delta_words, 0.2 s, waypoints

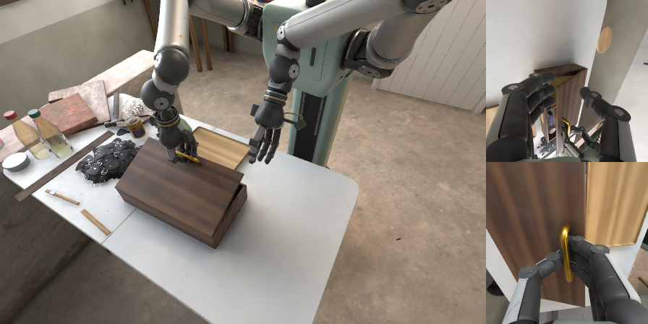R -204 572 544, 5 100 7, 49 -9 86, 0, tips 0 -6 143, 23 -1 145, 0 5 148, -23 0 145. L 16 519 489, -31 79 -53, -39 -61 -69, 39, tips 0 30 145, 23 -27 147, 0 -28 147, -23 -28 147. Base. Camera 729, -3 74 67, 100 4 0

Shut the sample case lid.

R right 4 down 8 away 4 tipnear 1 tipleft 1t500510495i500498499m500488495r500498499 L right 14 up 3 near 9 tipaway 0 open 1t500500500i500500500m500500500r500500500 B500500500
